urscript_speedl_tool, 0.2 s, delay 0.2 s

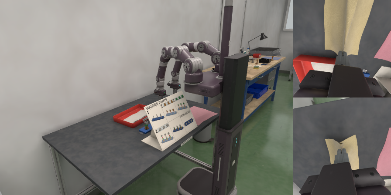R 254 680 1900, 0 100 1, 75 0 -66, 2. L 99 680 1725, -1 100 0, 74 1 -67, 2. Base. Camera 761, -1 34 94, 100 4 0

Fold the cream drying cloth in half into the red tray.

speedl(in_tool([-0.003, -0.008, -0.119, 0.00, 0.00, 0.00]), a=5) # right
rq_move(246) # right
speedl(in_tool([-0.004, -0.006, -0.116, 0.00, 0.00, 0.00]), a=5) # left
rq_move(247) # left
set_base([0.000, 0.000, 0.00])
